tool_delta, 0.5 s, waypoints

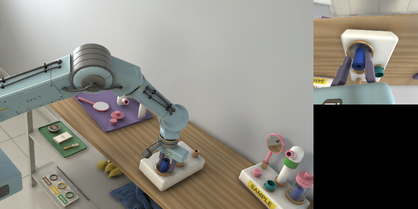R 145 736 794, 0 100 0, -83 1 55, 35. Base. Camera 818, 9 53 84, 99 -17 0

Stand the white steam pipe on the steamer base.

R472530450499499499500 B500500500
